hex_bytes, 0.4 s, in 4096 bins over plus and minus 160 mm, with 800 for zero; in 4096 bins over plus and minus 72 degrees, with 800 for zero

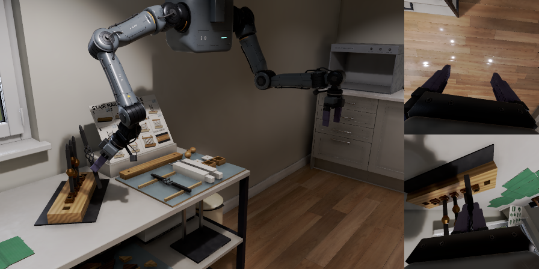R -411 518 1232, -67 74 -7, 0 -9 -100, 12. L 614 422 1568, 0 100 0, 74 0 67, 94. Camera 698, 0 30 95, 100 0 0

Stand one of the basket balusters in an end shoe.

5BF924A5D7D06BE739FF3800800800800800800000
